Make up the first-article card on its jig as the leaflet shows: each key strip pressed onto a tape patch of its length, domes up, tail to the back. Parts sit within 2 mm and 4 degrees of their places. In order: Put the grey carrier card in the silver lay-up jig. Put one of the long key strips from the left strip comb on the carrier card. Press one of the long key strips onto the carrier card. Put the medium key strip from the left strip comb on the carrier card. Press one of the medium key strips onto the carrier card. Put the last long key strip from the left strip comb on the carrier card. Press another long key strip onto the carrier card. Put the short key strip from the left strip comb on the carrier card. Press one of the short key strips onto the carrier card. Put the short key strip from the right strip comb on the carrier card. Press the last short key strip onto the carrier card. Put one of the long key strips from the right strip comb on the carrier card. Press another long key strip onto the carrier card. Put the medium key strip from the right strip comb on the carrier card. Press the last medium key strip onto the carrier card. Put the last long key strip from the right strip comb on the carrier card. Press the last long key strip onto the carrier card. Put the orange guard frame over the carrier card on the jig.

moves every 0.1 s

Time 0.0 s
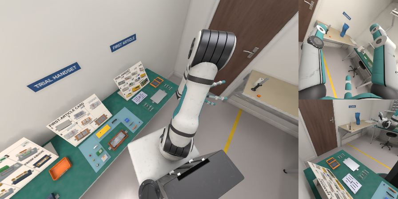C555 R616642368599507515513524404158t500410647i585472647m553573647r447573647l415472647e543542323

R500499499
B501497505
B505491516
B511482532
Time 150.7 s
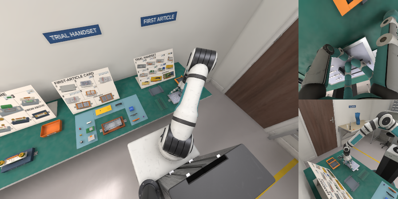C555 R578703415497600496549498413013t500486632i609465633m510511632r491512633l391465633e555568348

Rt500498501
R499497499
R498495499i504499496m498500500r501500499l496499496
R496495499t500501499
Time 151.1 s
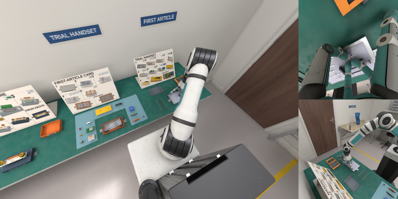C555 R578702415497600496549498413014t500484633i610465632m509512632r491512633l391464632e555568348

R495496498t500502499
Ri504499496l496499496
Rt500501500
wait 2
R503499496499502499500i504498496
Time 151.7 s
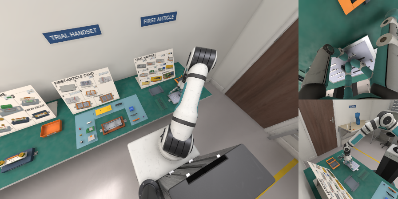C555 R577701414497600496549498413012t500486632i610465632m508512632r492512632l390465632e554567348

R507499493497504498500
R508501492497505498500i503499497
R506503494498504498500i500500499
R504505496
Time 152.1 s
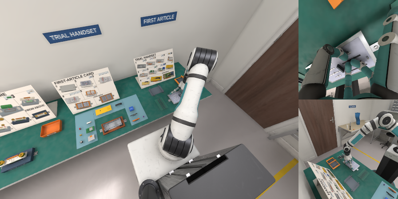C555 R580702412499600493544494410012t500486632i612464630m508512632r492512632l390465632e555568348

R501507498i501499499
R500507499i502499498
R499507498t500498503
R499507498t500497504i502500498r500500501
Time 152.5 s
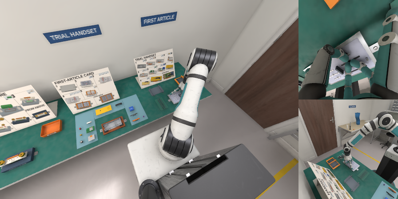C555 R580703412500600493543494410010t500489630i612463630m507511631r492511632l390465632e555569349

R499507498499500500500t500496504m501500502
Rt500495505l495498495
Rt500495506m502500503r500500502l494498494
R499506498t500494506l496498496
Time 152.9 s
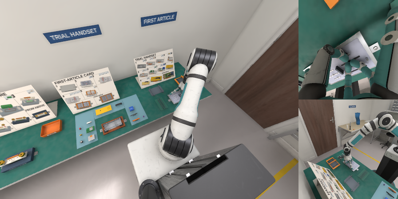C555 R580703412500600493543494410009t500489630i613464629m507511631r492511632l388464630e555569349

R499501498t500494507m502501503l499499498
R500494498t500493507l500499500
R505486501m502502502l501500501
R513481505501499501500t500495504m500501500
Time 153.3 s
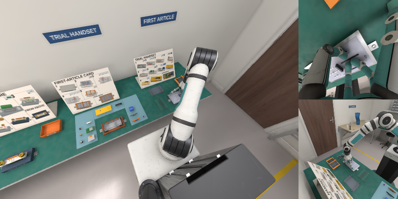C555 R581700412500600492543493410014t500483636i613464629m509511634r492511633l386463628e555567347

R527486511t500502498m499500499r500500499
R540494516502499502500t500504496
R547499520502498502500
R548499521502498502500
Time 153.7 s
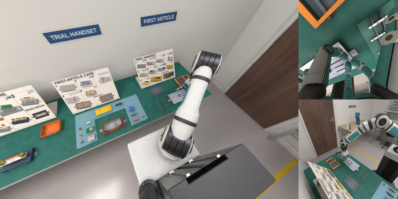C555 R596697419497600495546496411013t500485634i613464629m508512633r492511633l387463629e563573349

R545499520502498502500
R541499517502499502500
R529499512502499501500
R517499507502499500500
